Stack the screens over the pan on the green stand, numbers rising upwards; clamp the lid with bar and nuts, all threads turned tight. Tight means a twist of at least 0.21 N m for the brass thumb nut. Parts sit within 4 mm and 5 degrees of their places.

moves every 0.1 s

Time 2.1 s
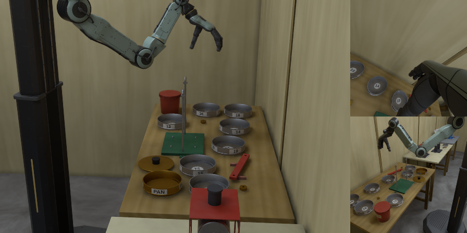C520 R538627839500600500597500478115t519487648i527625649m505626650r484626645e460633808

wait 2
Ri501500500m501500500r500488501
Ri502500500m502500500r500451492
Ri503500500m502500500r502430465
Rm502500500r503441438
Rr504472445
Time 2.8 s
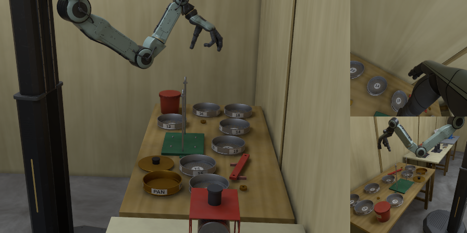C520 R538627839500600500597500477115t519487648i530625649m507626650r485554610e460633808

hold
Rr500500491
Ri500499500
R498504495500500499500t500504501i500494501m500496500
R496510488499499497500t500507501i500491501m500493500
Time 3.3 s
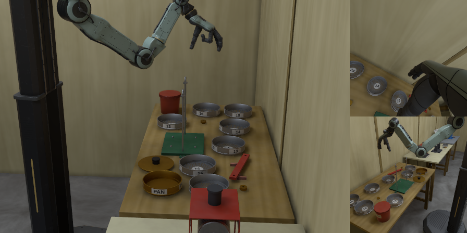C520 R538627838501600500597499478115t520488648i530623650m508625650r487548580e459634807

R498515485498498493500t500510501i500489500m500490500
R501516486498497489500t500510500i500489500m500489500
R504517488498496486500t500510500i500490500m500489500
R506518489497495485500t500510500i500490500m500489500
R509521487497494485500t500511500i500490500m500489500
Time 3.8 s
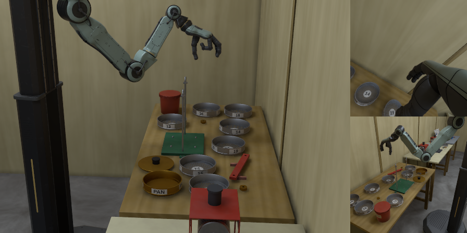C520 R540636831522598496596478485084t520504649i530605650m508608650r487548580e448648799

R511525483498492485500t500511500i500489500m500489500
R514530479499491487500t500511500i500489500m500489500
R518535476500490490500t500510500i500489500m500489500
R521537475500489493500t500510500i500489500m500489500
R521538475501490496500t500509500i500489500m500489500
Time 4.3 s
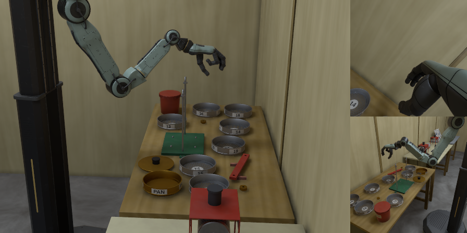C520 R550653820542591500591458502050t520520649i530588650m508590650r487548580e434661782

R519534478501492497500t500509500i500489500m500490500
R516529481500495498500t500510500i500494500m500489500
R511519487t500510500i500495500m500495500
Rt500502500i500499500
R501501499t501509497i500493498m500495498r500500498
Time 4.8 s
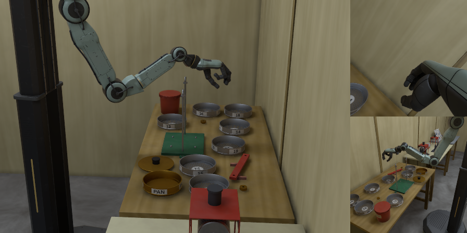C520 R557665811544590504589456509025t520533649i530577650m508578650r487548580e432664775

Rt500501500i500499500m500498500r500500499
Rt500501500i500499500
R500500500t500510498i499496499m500496499r500500499 B500500498
Rt499500500i500501500m501500500r500500501 B500500492
Rt500501500i501500500m500499500 B500500484
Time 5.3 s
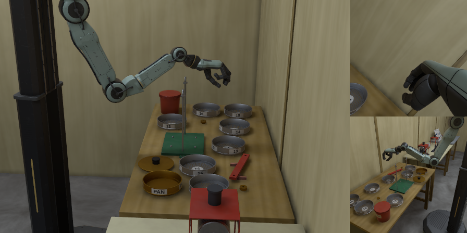C520 R557666810544590504589455508012t520541647i530572649m508573649r487548579e432664774

Rt499496502i501504501m500502501 B500500477
Rt500498501 B500500470
R500500498m500501500 B500500463
B500500456
B500500451
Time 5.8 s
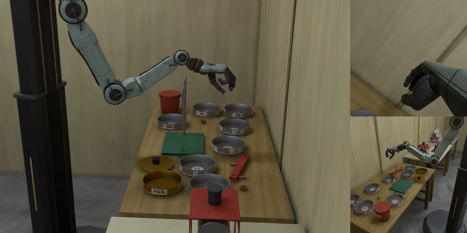C520 R561666786544590498590456497020t519537649i531576650m508575650r487548580e432664767

B500500447
B500500443
R500499499 B500500439
B500500436
B500500435
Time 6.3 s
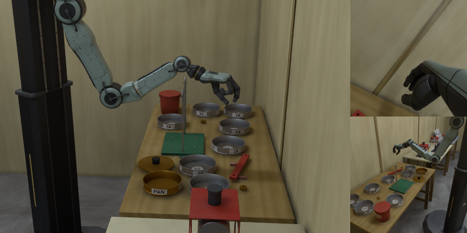C520 R561665743543590488587456477020t519536649i531576650m508576650r487548580e431664754

B500500434
B500500434
B500500435
B500500437
B500500440
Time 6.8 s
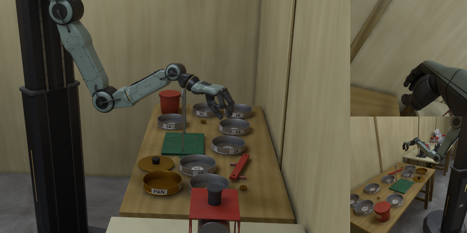C520 R550665697539590478578456456020t519536649i531576650m508576650r487548580e426664740

B500500443
B500500448
R500500501 B500500453
B500500459
B500500465
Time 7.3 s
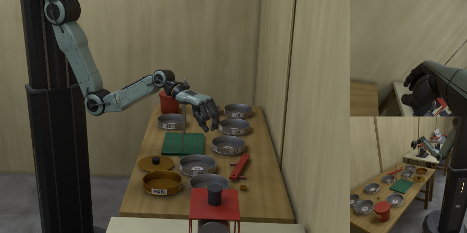C520 R533665665534590471568456442020t519536649i531576650m508576650r487548580e420664731

B500500472
R501500501 B500500479
B500500487
R501500501 B500500494
B498500495
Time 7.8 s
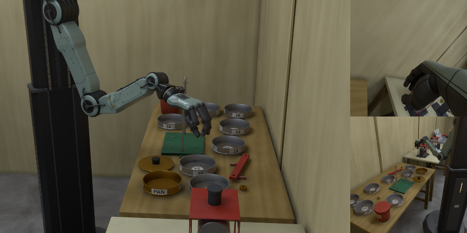C520 R526666654531590468564456437020t519536649i531576650m508576650r487548580e418664728

B494500488
B490500477
R498499500 B485500467
B481501458
R498499500 B478501451
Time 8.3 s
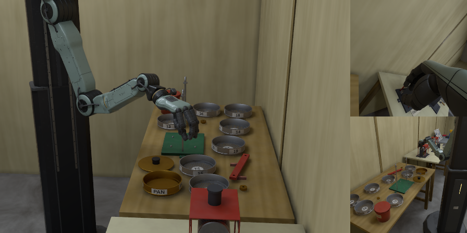C520 R511666645528590465557456431020t519536649i531576650m508576650r487548580e411664730

B475501446
B473501442
B472502438
B472502437
B472502439
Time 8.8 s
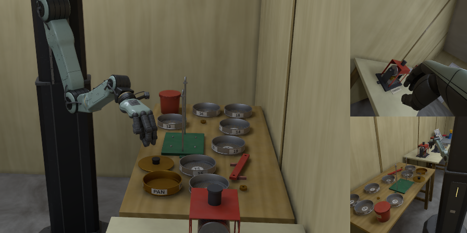C520 R474666632519590460540456420020t519536649i531576650m508576650r487548580e397664736

R500500500 B474502443
B476501447
B478501454
B481501460
R501500500 B485501467
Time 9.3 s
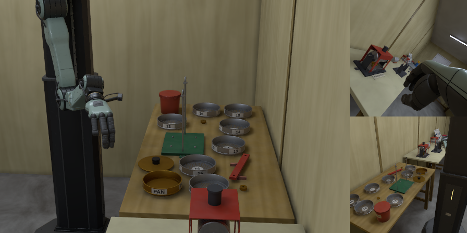C520 R442665627511590457523455414020t519536649i531576650m508576650r487548580e386664745

B490501477
B495500488
R502501499 B497500498
B491500506
B481500514
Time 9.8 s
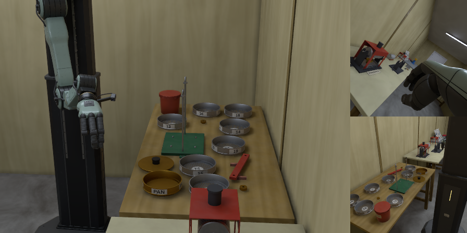C520 R436666628510590457520456413020t519536649i531576650m508576650r487548580e384664749

B470500522
R501496506 B461499528
B454499534
B448499537
B445498539
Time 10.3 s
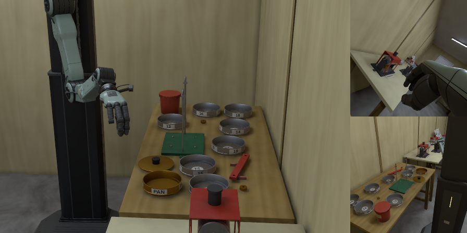C520 R456666659514590458529456415020t519536649i531576650m508576650r487548580e391664773

B443498541
R500499501 B443498539
B446498537
B450498535
B456499530
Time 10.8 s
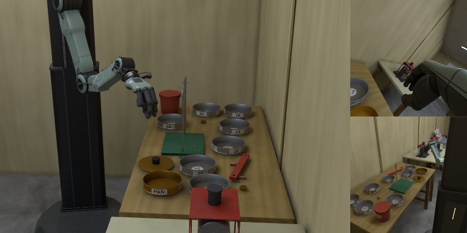C520 R478665705520589460542455421020t519536649i531576650m508576650r487548580e397664807

B465499524
R499501497 B474499519
R499502496 B484500511
R499502497
hold
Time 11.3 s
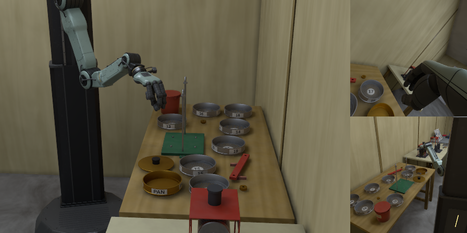C520 R484665724522589461546455424020t519536649i531576650m508576650r487548580e397664821

hold
R500500499
hold
hold
hold
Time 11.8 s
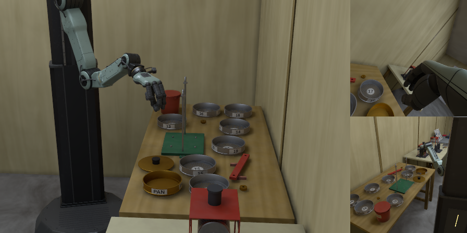C520 R483665723522590461546455423020t519536649i531576650m508576650r487548580e397664821

hold
R500501499
R500503500e500503500
R500508501e500508500
R500513501e500514500
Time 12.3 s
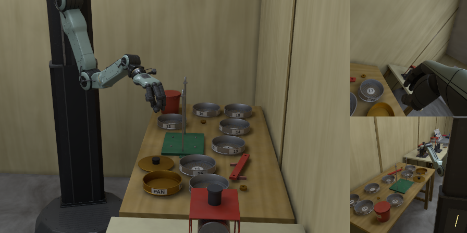C520 R483667723522590462546455423020t519536649i531576650m508576650r487548580e397665821

R500518500e500518500
R500523499e499520501
R500524499e499520501
R499522500e499520501
R499520501e500520501
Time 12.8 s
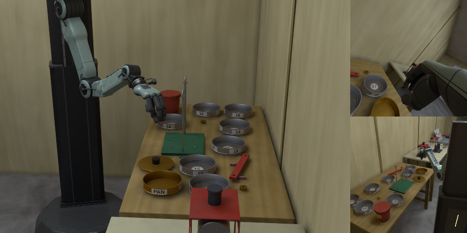C520 R483679723522590462546456423020t519536649i531576650m508576650r487548580e397676821

R500518500e500520500
R500519500e501520499
R500520500e500520500
R500521500e500520500
R500519500e500520500
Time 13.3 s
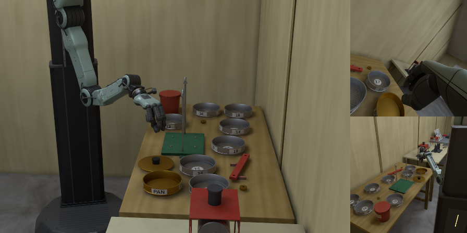C520 R483691723522590462546456423020t519536649i531576650m508576650r487548580e397687822

R500519500e500520500
R500520500e500520500
R500520500e500520500
R500519500e500520500
R500520500e500520500
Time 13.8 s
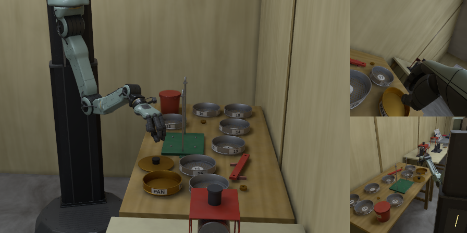C520 R483702723522590462546455423020t519536649i531576650m508576650r487548580e397699821

R500520500e500520500
R500519500e500520500
R500519500e500520500
R500518500e500520500
R500515500e501519499
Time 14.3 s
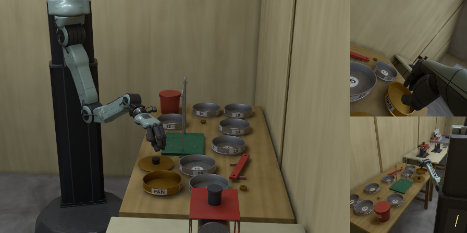C520 R483713723523590462546455423020t519536649i531576650m508576650r487548580e397710821

R500509500e502515498
R500504500
hold
hold
hold
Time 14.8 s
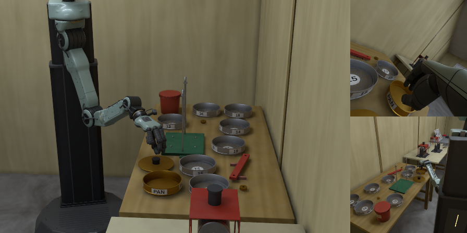C520 R483715723523590462546455423020t519536649i531576650m508576650r487548580e397713821

hold
R494505491499500499500
R488509482498499499500
R487511480495495497500
R488511482492493494500
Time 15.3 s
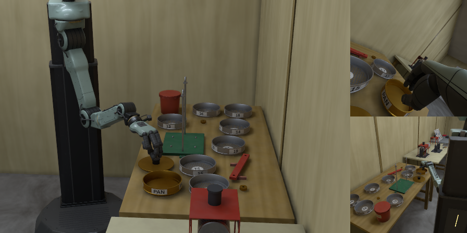C520 R479719716528586458548450428020t519536649i531576650m508576650r487548580e394714820

R489517487492495494500
R493522492494496496500
R497521497497498498500
R499515499
R500508500
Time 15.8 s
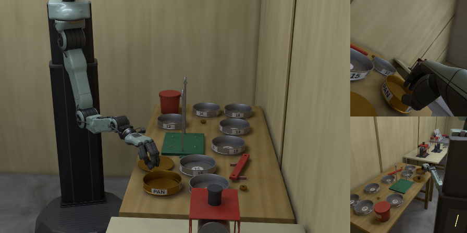C520 R477728712534582454549442434020t519536649i531576650m508576650r487548580e389716823

R500504500
hold
hold
hold
R498508501
R497516502
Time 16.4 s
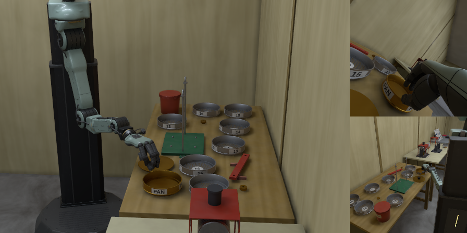C520 R477730712534582453548442434020t519536649i531576650m508576650r487548580e388717824

R497519501
R499517500
R500514500
R500510500
R499505500
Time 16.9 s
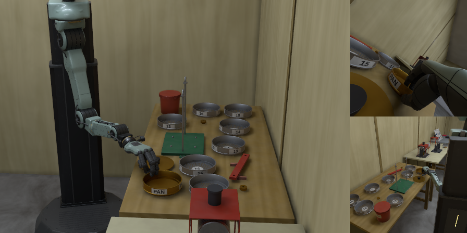C520 R476738713534582453548442434020t519536649i531576650m508576650r487548580e387717825

hold
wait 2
Rt500502500i500498500m500499500
Rt500505500i500495500m500495500
Rt500505500i500495500
Rt500505500i500495500m500495500
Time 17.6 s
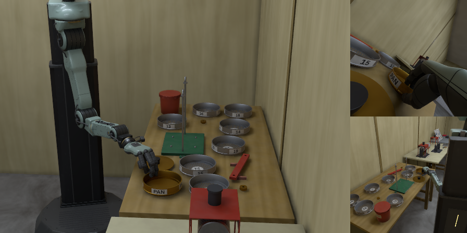C520 R476739713534582453548442434012t520540649i531572650m508572650r487548580e387717825

Rt500504500i500495500m500495500
Rt500502500i500495500m500495500
Rt500499500i500499500m500498500
Rt501508497i499496498m500498498r500500499
Rt501517495i498493497m499495497r500500496
Rt502522492i498491496m499492495
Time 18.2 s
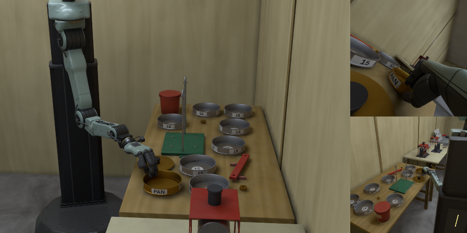C520 R476739713534582454549442434005t520543648i531567650m508568649r487549578e387717825

R500498500t502520493m499492496r500500496
R500490501i498491497m500491496r500500497
R500480504500499499500r500500497
R497472513500496499500r500500497
R493469524499492500500r500501497
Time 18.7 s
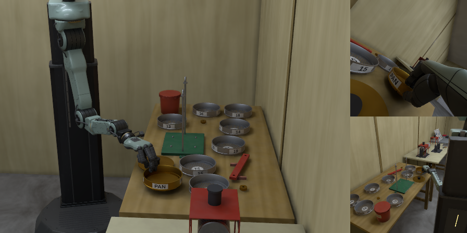C520 R476731715535582455550443435003t519545648i530567650m509568649r487549573e386717826

R489476537499488500500
R488486546500485499500r500501497
R488493550500484499500
R488494551500484499500
R487494551500484500500r500501498
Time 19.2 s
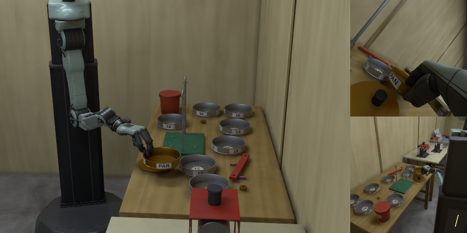C520 R470723740546582465565442451003t519545648i530567650m509568649r487550569e376721839

R487494551500483500500
R487494550501483499500
R486495550501483499500
R487496551500482499500
R490497551501482499500
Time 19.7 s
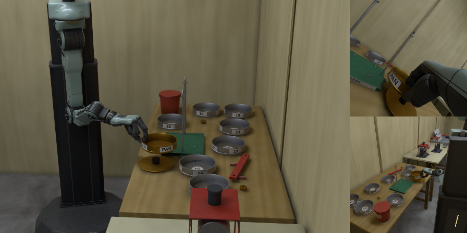C520 R463721769554582481577442474003t519545648i530567650m509568649r487551567e367721853

R496498551501483500500
R503499551501483500500
R515500548501485499500
R526502544501488499500
R536504536501492499500
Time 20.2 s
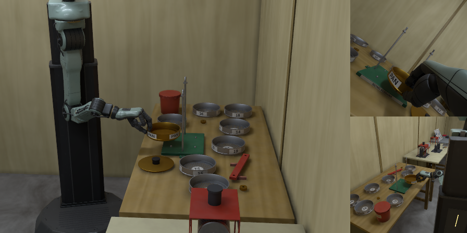C520 R468720796557582497582443496003t519545648i530567650m509568649r487551567e362721859

R542505528
R543506520501500499500
R539506514501502499500
R529506508500503499500
R519506504500503499500
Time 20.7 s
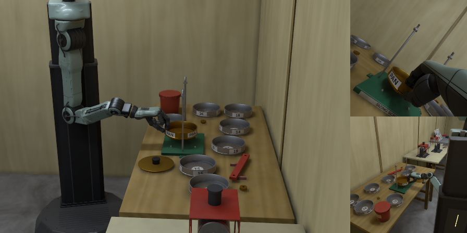C520 R488724806557582497582443496003t519545648i530567650m509568650r487551567e365721852

R510504502
hold
hold
hold
R500510499
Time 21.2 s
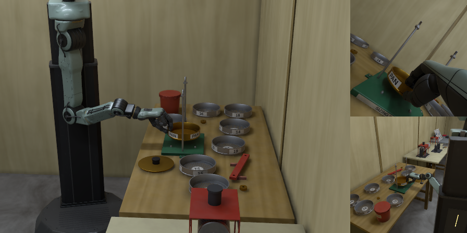C520 R491725807557582497582443495003t519545648i530567650m509568650r487551567e365721852

R501519498500500501500i499492497m499490495r499501500
R500517498
R500510499500500501500
R499507500
R500505501
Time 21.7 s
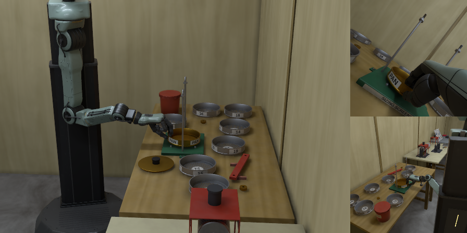C520 R491733806555584497583445495003t519545648i530566649m509568649r486552567e365721852

R500504501
R499503500
R499502500
hold
R500500500
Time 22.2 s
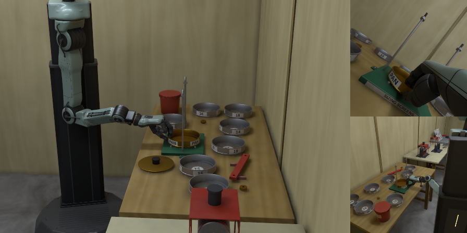C520 R491735806555583497583445495003t519545648i530566649m509567649r486552567e365721852

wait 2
Rt501509497i500496499m499495498
Rt500499500i500499500m500499500
Ri500501500m500501500
hold
R500501500t500500499i500501500m500501500
Rt500499500i500501500m500501500
Rt500495500i500505500m500505500r500500501
Rt500492501i500507500m500507500r500498505
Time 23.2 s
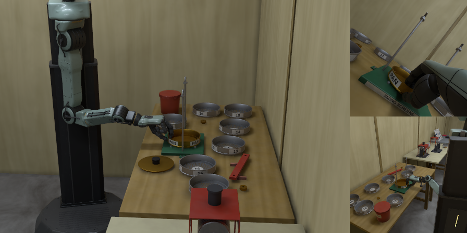C520 R491735806555583497583445495009t519542648i530570650m509571650r486552567e364721852

Rt500494501m500505500r501497508
Rt500498500r501497508
Rm499500500r500499506
Rr500500504
Rr500500503
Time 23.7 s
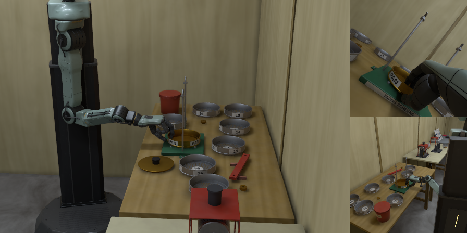C520 R491735806555583497583445495019t519537648i531575650m508576650r486548578e364721852

hold
hold
R500491500
R499483501
R493480503
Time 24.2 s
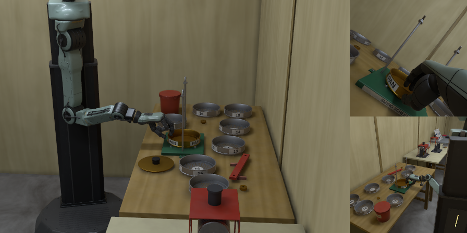C520 R490730806555583497583445495019t519537648i531575650m508576650r487548579e365721852

R487482508500499500500
R485485521500497500500
R487488535500494499500
R490491544501493499500
R493494548501492500500
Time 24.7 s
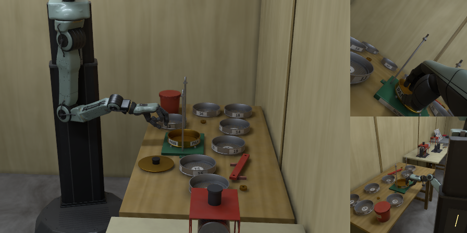C520 R483723823556583501583444502019t519537648i531575650m508576650r487548579e357720856

R493495549500492500500
R493495549500492500500
R493496549501491500500
R493497549501491500500
R493498549501491500500
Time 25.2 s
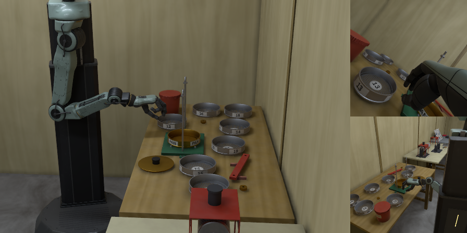C520 R479721851555583510582444515019t519537648i531575650m508576650r487548579e346719855

R493499548500491500500
R493506541500492501500
R495513533501494501500
R498517519
R499516507501498500500
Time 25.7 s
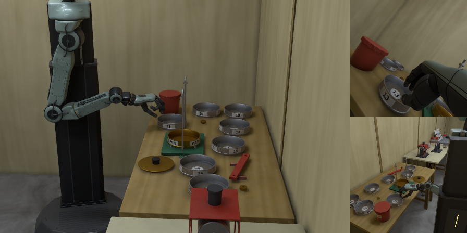C520 R476726869553584515581445523019t519537648i531575650m508576650r487548579e341717849

R499510501
R500503500
R500501500
hold
hold
hold
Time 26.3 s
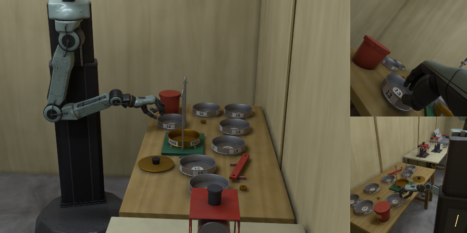C520 R476728869552584516580445523019t519537648i531575650m508576650r487548579e340717850

R500508500
R500517500499500500500
R500520500
R500518500
R499514500
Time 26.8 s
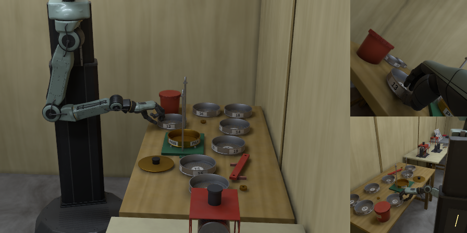C520 R476737869552584515580445524019t519537648i531575650m508576650r487548579e338717850

R499509500500500501500
R500505500
hold
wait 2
Rt500502500i500497500m500496500
Rt500504500i500495500m500495500
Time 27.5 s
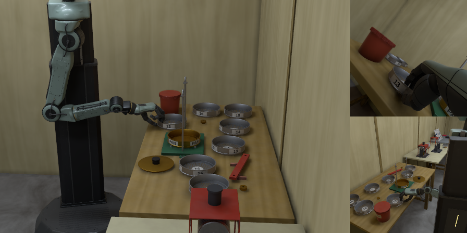C520 R476738869552584515581446524018t519537648i531575650m508575650r487548579e338717850

Ri500495500m500495500
Rt500503501i500495500m500495500
Rt500503500i500495500m500495500
Rt500504500i500495500m500495500
Rt500505500i500494500m500495500
